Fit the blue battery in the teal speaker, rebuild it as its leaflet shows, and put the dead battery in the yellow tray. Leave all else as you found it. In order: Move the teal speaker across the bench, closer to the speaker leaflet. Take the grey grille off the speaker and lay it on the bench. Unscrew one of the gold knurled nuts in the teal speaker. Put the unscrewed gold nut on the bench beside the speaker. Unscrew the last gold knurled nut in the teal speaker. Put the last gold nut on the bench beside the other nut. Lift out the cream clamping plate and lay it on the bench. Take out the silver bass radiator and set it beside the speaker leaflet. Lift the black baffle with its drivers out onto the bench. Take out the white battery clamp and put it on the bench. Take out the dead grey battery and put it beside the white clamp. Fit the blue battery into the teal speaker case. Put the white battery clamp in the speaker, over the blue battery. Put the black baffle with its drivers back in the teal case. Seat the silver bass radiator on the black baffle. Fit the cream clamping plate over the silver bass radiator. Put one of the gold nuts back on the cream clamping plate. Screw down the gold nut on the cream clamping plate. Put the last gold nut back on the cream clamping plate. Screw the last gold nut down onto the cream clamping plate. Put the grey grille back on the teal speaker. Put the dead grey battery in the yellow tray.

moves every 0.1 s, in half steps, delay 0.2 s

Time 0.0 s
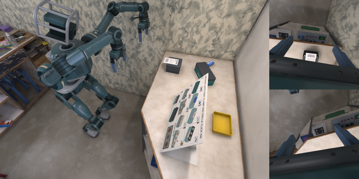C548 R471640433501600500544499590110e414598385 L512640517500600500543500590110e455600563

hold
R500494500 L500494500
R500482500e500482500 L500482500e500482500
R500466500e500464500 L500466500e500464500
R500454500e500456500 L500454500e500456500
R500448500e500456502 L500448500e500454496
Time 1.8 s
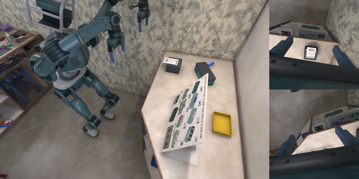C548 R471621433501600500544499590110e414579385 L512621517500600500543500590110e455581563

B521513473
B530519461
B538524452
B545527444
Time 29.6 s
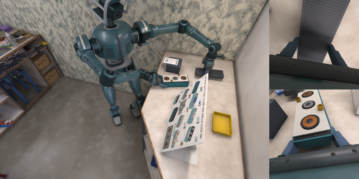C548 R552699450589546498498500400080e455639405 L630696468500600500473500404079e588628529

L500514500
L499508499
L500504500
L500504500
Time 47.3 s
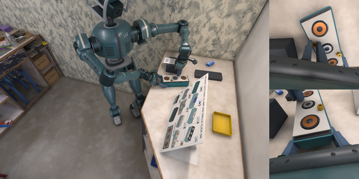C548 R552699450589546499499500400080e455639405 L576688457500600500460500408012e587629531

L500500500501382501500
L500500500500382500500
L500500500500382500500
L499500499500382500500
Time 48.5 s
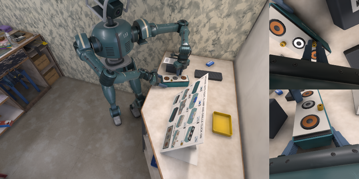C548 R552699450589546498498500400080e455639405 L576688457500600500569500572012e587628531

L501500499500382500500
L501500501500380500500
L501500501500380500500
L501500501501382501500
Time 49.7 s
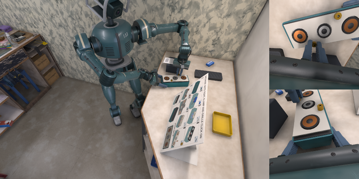C548 R552699450589546499499500400080e455639405 L576688457500600500410500544012e587629531

L500500500500618500500
L500500500500618500500
L500500500500618500500
L500500500500618500500
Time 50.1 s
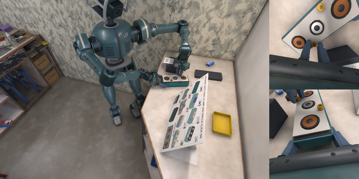C548 R552699450589546499499500400080e455639405 L576688457500600500460500592019e587629531

L500500500500618500500
L500500500499618501500
L500500500499618501500
L501500499499618499500
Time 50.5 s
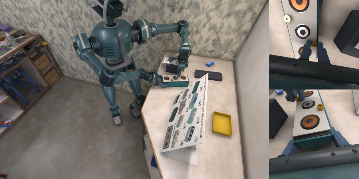C548 R552699450589546499499500400080e455639405 L576688457499600500556500583019e587629531

L500500500499618499500
L500500500500618500500
L500500500500618500500
L500502500500618500500
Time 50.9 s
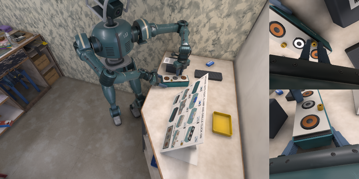C548 R552699450589546499499500400080e455639405 L576688457500600500598500520019e587629531

L500502500500618500500
L500500500500618500500
L500500500499618499500
L500500500497618500500
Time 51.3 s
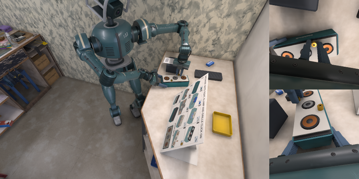C548 R552699450589546499499500400080e455639405 L576688457500600500569501428019e587630531

L500500500500618500500
L500500500500618500500
L500500500500618500500
L501500501499618499500
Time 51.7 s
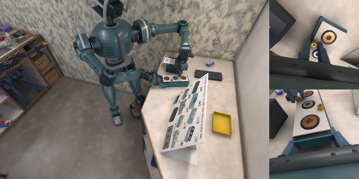C548 R552699450589546499499500400080e455639405 L576688457500600500498500400019e587630531

L500500500499618499500
L501500499500618500500e503492500
L501500499500618500500
L500500500499610501500
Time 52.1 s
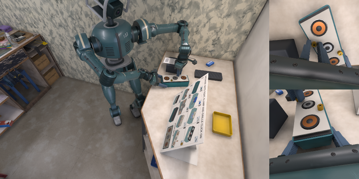C548 R552699450589546499499500400080e455639405 L576688457500600500421500439019e587629531

L499502501500568500500
L500500500500524500500
hold
hold
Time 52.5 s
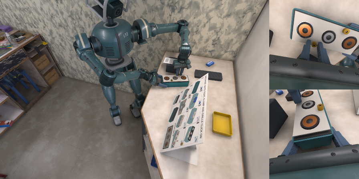C548 R552699450589546499499500400080e455639405 L576688457500600500400500499019e587629531

L500500500500450500490
L500500500500400500500
L500500500500382500500
L500500500500382500500
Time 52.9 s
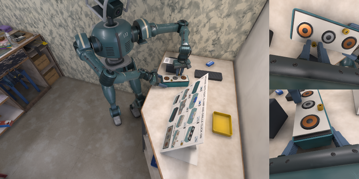C548 R552699450589546499499500400080e455639405 L576688457500600500403500474013e587629531

L500500500501382501500
L500500500501382501496
L500500500501382501500
L500500500500382500500
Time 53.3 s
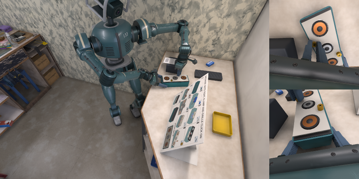C548 R552699450589546499499500400080e455639405 L576688457500600500460500408012e587629531

L500500500500382500500
L500500500501382501500
L499500499501382501500
L499500499501382501500
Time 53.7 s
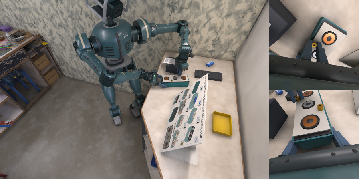C548 R552699450589546499499500400080e455639405 L576688457500600499546500411012e587629532

L500500497501382501500
L501500499500382500500
L501500499500382500500
L501500499500382500500
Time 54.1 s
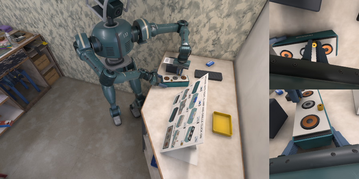C548 R552699450589546499498500400080e455639405 L576688457500600500598500481012e587629531

L501500499500380500500
L501500499500382500500
L501500499500382500500
L501500499500382500500
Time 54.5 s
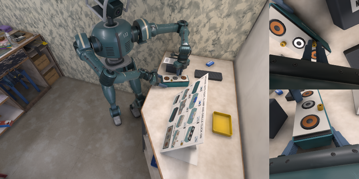C548 R552699450589546499498500400080e455639405 L576688457500600500569500573012e587629531

L501500499500382500500
L500500500501382501500
L500500500501380501500
L500500500500380500500
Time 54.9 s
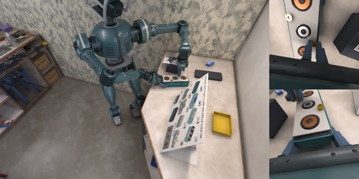C548 R552699450589546498498500400080e455639405 L576688457500600500498500600012e587630531

L501500501501382499500e503492500
L501500501500390500500
L500500500500432500500
L500500500500476500500
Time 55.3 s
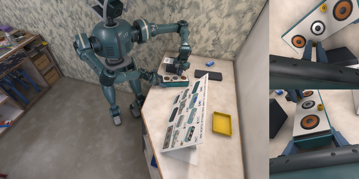C548 R552699450589546499498500400080e455639405 L576688456500600500421500561012e587629531

hold
hold
L500500500500550500510
L500500500500600500507
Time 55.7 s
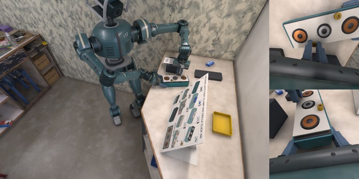C548 R552699450589546499499500400080e455639405 L576688457500600499410500544012e587629531

L500500500500616500500
L500500500500616500500
L500500500500616500500
L500500500500616500500
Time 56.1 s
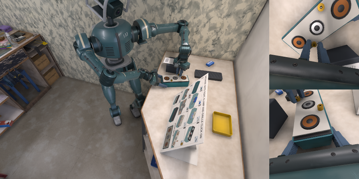C548 R552699450589546499499500400080e455639405 L576688457500600500459500591019e587629531

L500500500499618499500
L501500499499618499500
L501500501500616500500
L500500500500616500500
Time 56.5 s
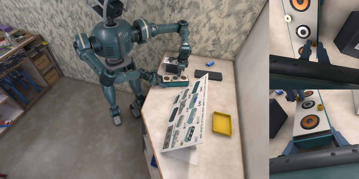C548 R552699450589546499499500400080e455639405 L576687457500600500545500589019e587629531

L500500500500616500500
L500500500500618500500
L500500500500618500500
L500500500500616500500
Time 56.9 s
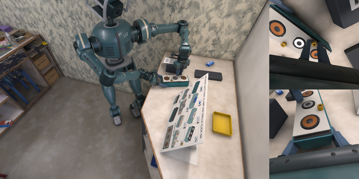C548 R552699450589546499499500400080e455639405 L576687457500600500598500522019e587629531

L500502500500616500500
L500500500499616499500
L501500499497616500500
L500500500500618500500
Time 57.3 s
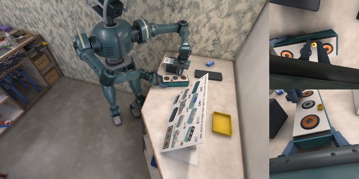C548 R552699450589546499499500400080e455639405 L576688457500600500572500430019e587629531

L500500500500618500500
L500500500500608500500
L501500501500566500500
L500500500500524500500
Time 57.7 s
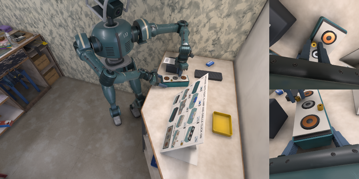C548 R552699450589546499499500400080e455639405 L576687457500600500494500400019e587629531

hold
hold
L500500500500450500490
L500500500500402500500
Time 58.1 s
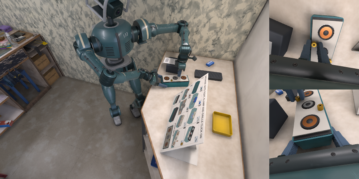C548 R552699450589546499499500400080e455639405 L576687457500600500483500401019e587630531

L500500500500384500500
L501500499500384500500
L501500499500384500500e503494500
L500500500500382500496
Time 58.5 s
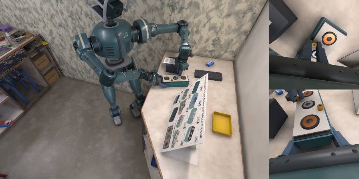C548 R552699450589546499499500400080e455639405 L576687457500600500550500413012e587629531

L500500500500382500500
L500500500501384501500
L500500500501384501500
L501500499501382501500
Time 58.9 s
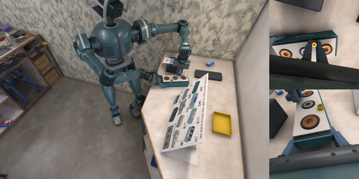C548 R552699450589546499499500400080e455639405 L576687457500600500600500494012e587629531

L501500499500382500500
L500500500500382500500
L500500500500384500500
L500500500501384501500
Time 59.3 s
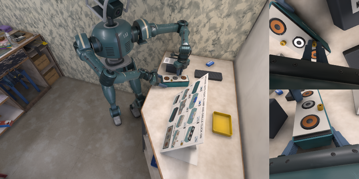C548 R552699450589546499498500400080e455639405 L576687457500600500567500574012e587629531

L500500500501382501500
L500500500500382500500
L500502500500384500500
L500500500500384500500
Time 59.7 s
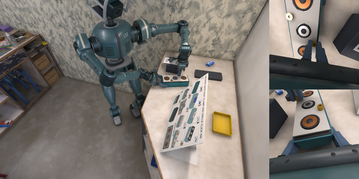C548 R552699450589546499499500400080e455639405 L576687457499600500496500600012e587629531

L500498500501382501500
L500496500501390501500
L501496499500432500500
hold
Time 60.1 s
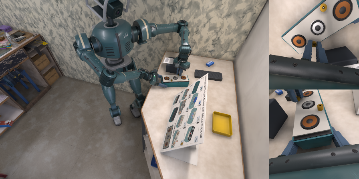C548 R552699450589546499499500400080e455639405 L576687457499600500420500561012e587629531

L500500500
L500500500500500500500
hold
L500498500
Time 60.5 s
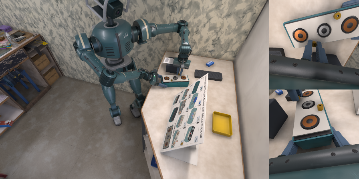C548 R552699450589546499499500400080e455639405 L576687457500600500410500544012e587629531

L500482500
L500464500500506500500
L501442499500540500500
L500424494500576500500e506492489
L500416486501594499500
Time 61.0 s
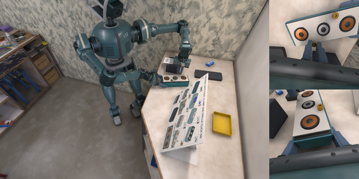C548 R552699450589546499499500400080e455639405 L576681457499600500413500549012e587628531

L499416476501600499500
L499432456500602500500
L498456438500602500500e510516418
L498500429500602500500e504514421
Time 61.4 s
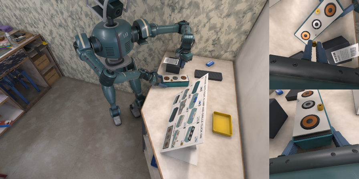C548 R552699450589546499499500400080e455639405 L576663452500600500466500594012e589630521

L497540431500602500500e500518436
L498568443499600499500
L499580456497600500500
L498588469497602500500
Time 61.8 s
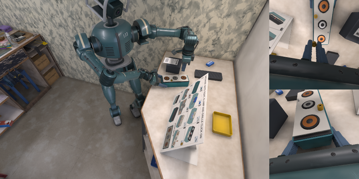C548 R552699450589546499499500400080e455639405 L575665438499600501542500591012e589634507

L499590476497602500500
L500590483499602499500
L500588489499600499500
L499578493500588500500
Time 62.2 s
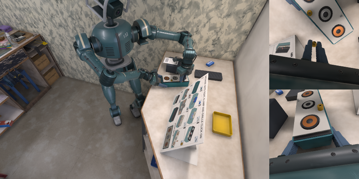C548 R552699450589546499499500400080e455639405 L575684431499600500593501537012e588641505

L500562497500570500500
L500542500497540500500
L500526500
L500514500500502500500
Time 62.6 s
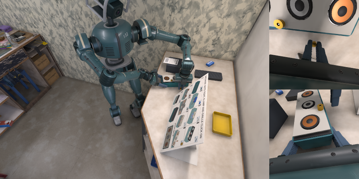C548 R552699450589546499499500400080e455639405 L575700430500600500597500478012e587645505

L500508500
L500506500
hold
hold
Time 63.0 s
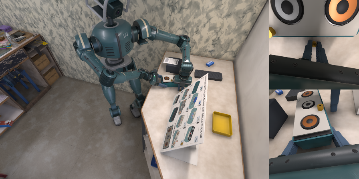C548 R552699450589546499499500400080e455639405 L575702430500600500597500475012e586645505

L500504500500498500510
hold
L500500500
L500494500
L500482500
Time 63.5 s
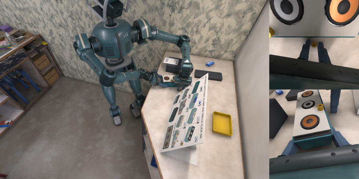C548 R552699450589546499499500400080e455639405 L575703430500600500597500476022e586645505

L499468499500508500504
L496446496500544500500
L492428494500582500500
L483418491500600500500
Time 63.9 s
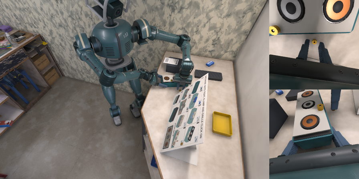C548 R552699450589546499499500400080e455639405 L574696430500600500593500462026e587643504

L478418488500606500500
L472420485500608500500
L466422485500606500500e501470466
L459424489500606500500e502458470
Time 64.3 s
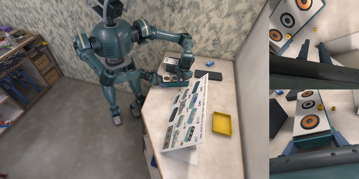C548 R552699450589546499499500400080e455639405 L569675427499600500529500404026e587639499

L456430498500606500500e503448480
L456448520500606500500e504456499
L458470540500606500500
L478510555500606500500
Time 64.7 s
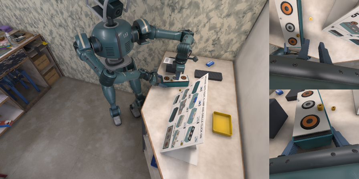C548 R552699450589546499499500400080e455639405 L559662429500600500451500413026e588629495

L498544558499606501500
L508566551499606501500
L511574540500604500500
L509572524500594500500
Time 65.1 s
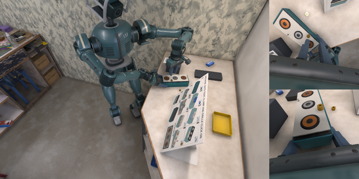C548 R552699450589546499499500400080e455639405 L558670439500600499406500465026e589631506

L505562511500578500500
L504536504500548500500
hold
L500500500
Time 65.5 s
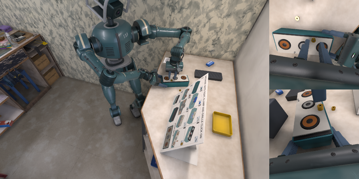C548 R552699450589546499499500400080e455639405 L559683443500600500402500521026e589633512

hold
L500502500
L500512500500502500500
L501520501500504500500
L501522501500504500500
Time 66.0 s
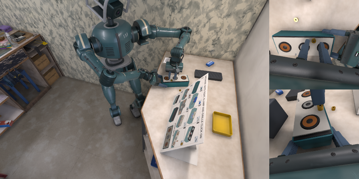C548 R552699450589546499499500400080e455639405 L560683443500600500402500522026e589634512

L501520499500502500494
L501514499
hold
hold
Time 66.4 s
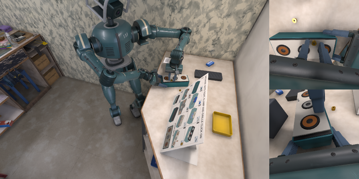C548 R552699450589546499499500400080e455639405 L560688443500600500403500524020e589635512

L500500500500500500489
hold
hold
L500502500
